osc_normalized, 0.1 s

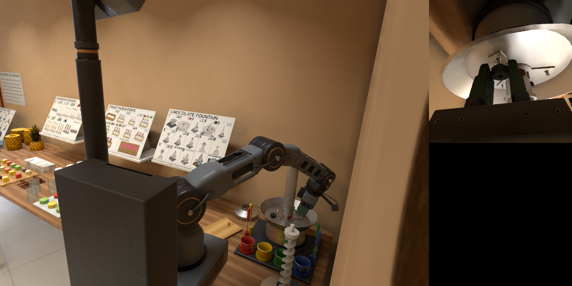R 570 -277 152, 0 31 -95, -100 -2 -1, 24. Base. Camera -481 -359 727, 86 42 -28, 44 -90 4

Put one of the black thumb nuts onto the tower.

[-0.001, 0.000, -0.012, 0.000, 0.000, 0.000, 0.69, 0.000, 0.000, 0.000]
